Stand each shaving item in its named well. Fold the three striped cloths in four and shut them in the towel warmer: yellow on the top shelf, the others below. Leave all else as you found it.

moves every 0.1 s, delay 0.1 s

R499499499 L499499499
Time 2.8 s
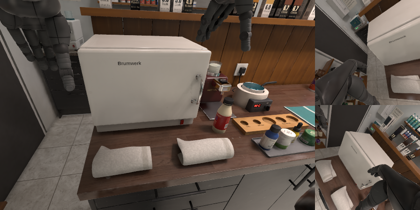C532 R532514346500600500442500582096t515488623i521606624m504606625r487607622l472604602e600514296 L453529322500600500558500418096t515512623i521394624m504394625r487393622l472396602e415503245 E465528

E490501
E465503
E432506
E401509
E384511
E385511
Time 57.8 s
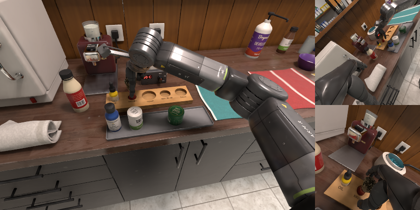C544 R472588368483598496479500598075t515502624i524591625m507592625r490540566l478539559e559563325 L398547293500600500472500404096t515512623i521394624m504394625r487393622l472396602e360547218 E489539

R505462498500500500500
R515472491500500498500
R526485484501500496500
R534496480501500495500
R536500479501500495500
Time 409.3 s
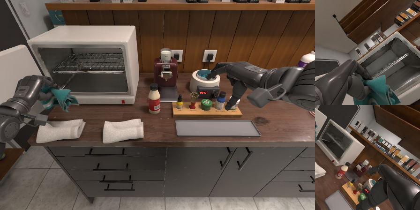C539 R543566348482588545467452581094t515493624i524601625m507601625r490541566l479539560e626560271 L396582375503554584497584446005t508471623i523454624m508448628r490457556l478458551e381613254 E500539

L488503502504496499500m496522486
L494500501
L498500500501499500500
hold
hold
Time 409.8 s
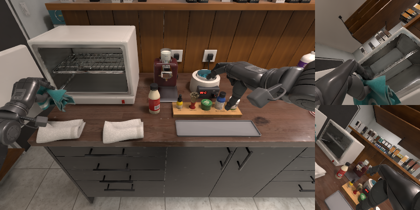C539 R543566348482588545467452581094t515493624i524601625m507601625r490541566l479539560e626560271 L392583376500550587500587450005t508471623i523454624m507448628r490457556l478458551e385616253 E500539

hold
hold
L502499501
L502498501
hold
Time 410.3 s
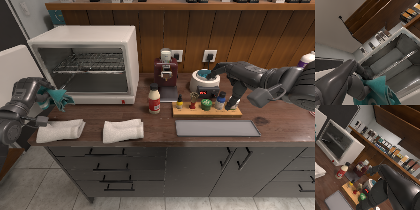C539 R543566348482588545467452581094t515493624i524601625m507601625r490541566l479539560e626560271 L392583376500550587500587450005t508471623i523454624m507448628r490457556l478458551e385616254 E500539

hold
hold
hold
hold
hold
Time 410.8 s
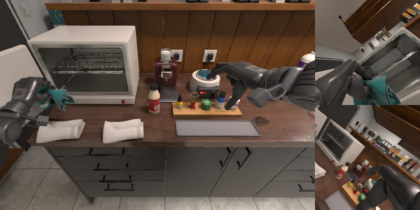C539 R543566348482588545467452581094t515493624i524601625m507601625r490541566l479539560e626560271 L392583376500550587500587450005t508471623i523454624m507448628r490457556l478458551e385616254 E500539

hold
hold
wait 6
L501501503501500500500
L501504506
L501507510
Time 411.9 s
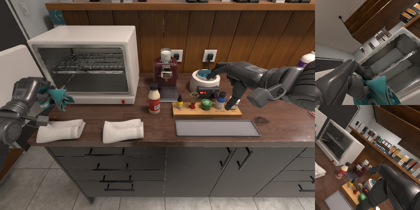C539 R543566348482588545467452581094t515493624i524601625m507601625r490541566l479539560e626560271 L392583376500550587500587450005t508471623i523454624m507448628r490457556l478458551e385616254 E500539

L500507512501500500500
L500509515
L501510516501500500500
L501511517501500500500
L501511517
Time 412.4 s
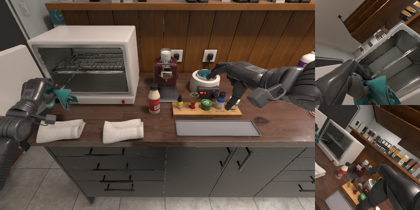C539 R543566348482588545467452581094t515493624i524601625m507601625r490541566l479539560e626560271 L392588383500549587500587451005t508471623i523454624m507448628r490457556l478458551e387617259 E500539

L501511517501500500500
L500511517501500500500
L500510516
L501510516501500500500
L501509517
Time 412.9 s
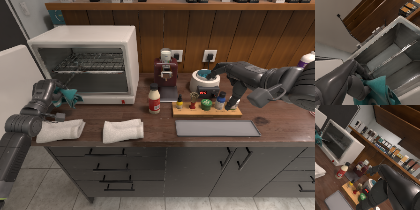C540 R543566348482588545467452581094t515493624i524601625m507601625r490541566l479539560e626560271 L392594392500548588500588452005t508471623i523454624m507448628r490457556l478458551e390616265 E500539

L500508518501500500500
L500506519
L500505519501500500500
L500503519
L499503519
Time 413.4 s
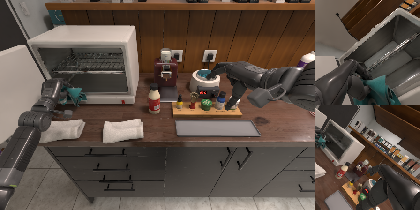C540 R543566348482588545467452581094t515493624i524601625m507601625r490541566l479539560e626560271 L393598402500547588500588453005t508471623i523454624m507448628r490457556l478458551e391613272 E500539

L500502519
L500502519
L500502517
L500502514
L500501509
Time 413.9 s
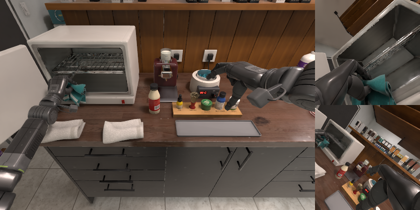C540 R543566348482588544467452581094t515493624i524601625m507601625r490541566l479539560e626560271 L392600412500547588500588453005t508471623i523454624m507448628r490457556l478458551e392607281 E500539

L500500506
hold
hold
L500499499
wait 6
L500500499
L500500500
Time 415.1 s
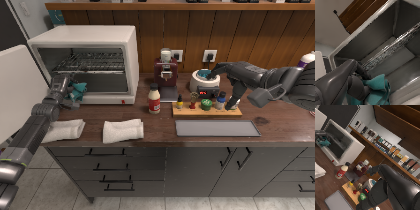C540 R543566348482588544467452581094t515493624i524601625m507601625r490541566l479539560e626560271 L392601415500547588500588453005t508471623i523454624m507448628r490457556l478458551e393605284 E500539

L500500502
L500500503501500500500
L500500504
L500501504
L500501505501500500500
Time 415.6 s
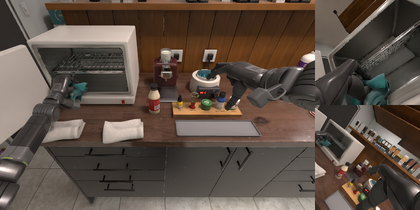C540 R543566348482588544467452581094t515493624i524601625m507601625r490541566l479539560e626560271 L392601416500547588500588453005t508471623i523454624m507448628r490457556l478458551e393604285 E500539

L500502505
L500500505
L500501505
L500501505501500500500
L500502505
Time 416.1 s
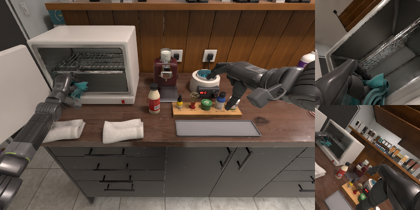C540 R543566348482588544467452581094t515493624i524601625m507601625r490541566l479539560e626560271 L392602419500546589500589454005t508471623i523454624m507448628r490457556l478458551e394602288 E500539

L500502505
L500502505
L500502506
L500502506
L500499498
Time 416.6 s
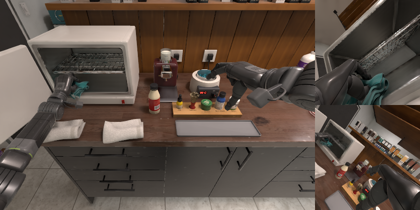C539 R543566348482588545467452581094t515493624i524601625m507601625r490541566l479539560e626560271 L392603422500545589500589455005t508471623i523454624m507448628r490457556l478458551e396600292 E500539

L501498497500500500500
L500498498
hold
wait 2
L501499499
L501500499
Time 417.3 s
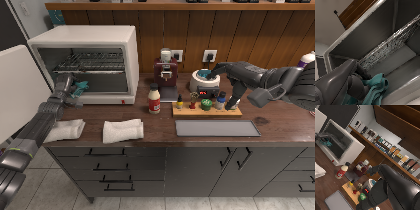C540 R543566348482588544467452581094t515493624i524601625m507601625r490541566l479539560e626560271 L392603421499545589500589455005t508471623i523454624m507448628r490457556l478458551e396601291 E500539

L501501499501500500500
L501503500
L501505500
L501506501501500500500
L500499500500500500500
hold
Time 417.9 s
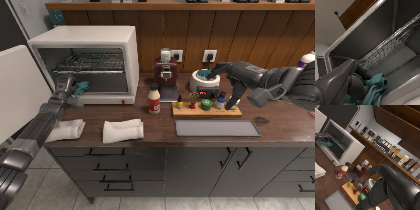C539 R543566348482588545467452581094t515493624i524601625m507601625r490541566l479539560e626560271 L392604422499544590500590456004t508470623i523454624m507448628r490457556l478458551e396601292 E500539

hold
hold
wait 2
L500499497
L500498494
L500498493
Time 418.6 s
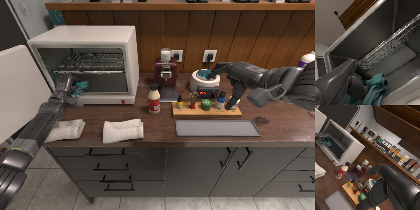C540 R543566348482588544467452581094t515493624i524601625m507601625r490541566l479539560e626560271 L392603422499544590500590456005t508470623i523454624m507448628r490457556l478458551e396601291 E500539

L500498493
hold
L500499497
hold
hold
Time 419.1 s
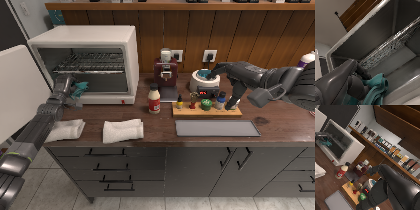C540 R543566348482588544467452581094t515493624i524601625m507601625r490541566l479539560e626560271 L392603419499544590500590456005t508470623i523454624m507448628r490457556l478458551e395603288 E500539

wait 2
L501499498 B501501500
L503499497 B502503500
L505499496 B503505500
L505500496 B503506500
L506500495 B504507500
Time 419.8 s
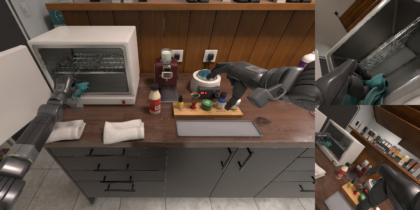C540 R542566348482588544467452581094t515493624i524601625m507601625r490541566l479539560e626560271 L394603418499544590500590456005t508471623i523454624m507448628r490457556l478458551e396604287 E500539

L508499494 B505508500
L510499493 B506509500
L510500494 B506510500
L512500493 B507512500
L512499492 B507513500
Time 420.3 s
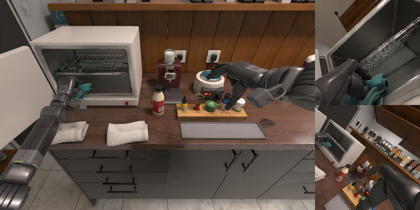C540 R542566348482588544467452581094t515493624i524601625m507601625r490541566l479539560e627560270 L398603416499544590500590456005t508471623i523454624m507448628r490457556l478458551e399609285 E500539

L513500491 B508513500
L514500490 B508514500
L514499491 B508514500
L514499491 B509515500
L514499490 B509515500
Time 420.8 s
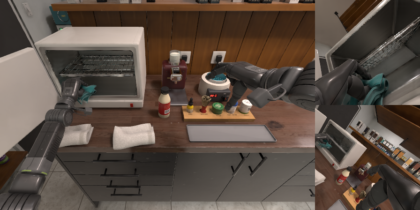C540 R543566348482588544467452581094t515493624i524601625m507601625r490541566l479539560e627560270 L406603411499544590500590456005t508471623i523454624m507448628r490457556l478458551e405616281 E500539

L515500490 B509515500
L514500491 B508514500
L514499491 B509514500
L514499491 B508514500
L513499491 B508513500
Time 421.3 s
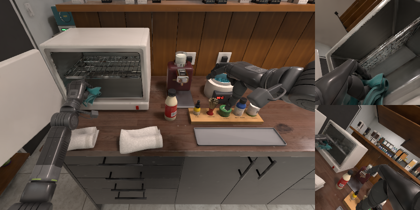C539 R542566348482588545467452581094t515493624i524601625m507601625r490541566l479539560e627560270 L413603407499544590500590456005t508471623i523454624m507448628r490457556l478458551e412622278 E500539

L512500491 B507513500
L512500492 B507512500
L511499493 B507511500
L510499493 B506510500
L508500495 B505509500
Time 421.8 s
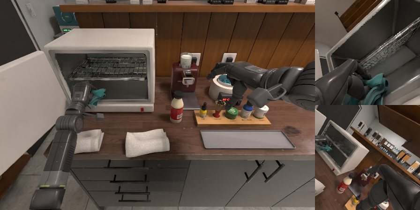C539 R543566348482588545467452581094t515493624i524601625m507601625r490541566l479539560e627560270 L419603403499544590500590456005t508471623i523454624m507448628r490457556l478458551e419627275 E500539

L507499495 B504507500
L505499495 B504506500
L505499496 B503505500
L503500498
B501501500
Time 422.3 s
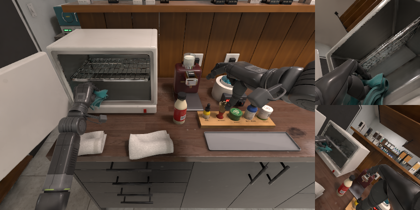C540 R543566348482588544467452581094t515493624i524601625m507601625r490541566l479539560e626560271 L423603401499544590500590456005t508471623i523454624m507448628r490457556l478458551e422628274 E500539

hold
L500499499
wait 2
Rt505503501i500503499
Rt532521501i501514494m500508500r500499507l500500501
Rt555550489i502526487m499524496r498507532l500499513
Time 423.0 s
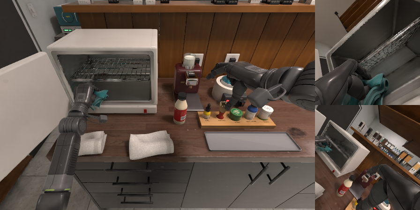C539 R542566348482588545467452581093t516493624i524602625m507601625r490541566l479539560e626560271 L423603401499544590500590456005t508471623i523454624m507448628r490457556l478458551e422629274 E500539

Rt552575469i502532479m498539486r494547553l492521540
Rt517583454i502527478m498535483r490592532l483564537
Rt486564461m499522486r494589501l478580509
Ri501507492m499511491r500552482l487559486
Rt487512493m500506495l497521487
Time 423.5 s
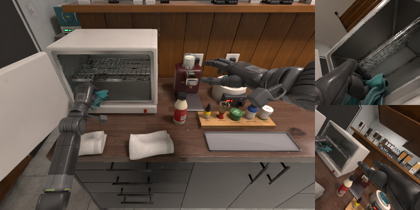C540 R542566348482588544467452581038t571590582i527641600m505646609r481623615l462597603e626560271 L423603401499544590500590456005t508471623i523454624m507448628r490457556l478458551e422629274 E500539

Rt493504499i500501499m500505495r501509491l502507494
R497500500r500507493l501504496
R492503501500499500500t498501499
R487506503499498499500
R483508504499497499500
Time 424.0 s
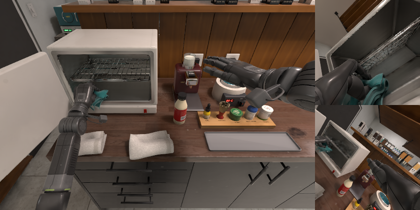C539 R541567348481588545467452581030t556604575i527643597m505653602r483645598l460623585e625560272 L423603401499544590500590456005t508471623i523454624m507448628r490457556l478458551e422629274 E500539

R479510505499496499500
R476512506499495499500
R474513506499495499500 L499499500
R474513506499496499500 L499500501
R474513506499496500500
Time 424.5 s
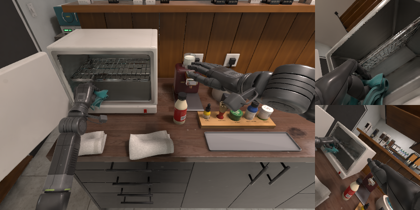C540 R531573351480589541460454579030t556604574i527643597m505653602r483645597l460623585e620563281 L423603401499544590500590456005t508471623i523454624m507448628r490457556l478458551e422629274 E500539

R474512506499495500500
R474513506499495499500
R474513506499496499500 L500499500
R475513506499496499500e484504517
R475513506499495499500
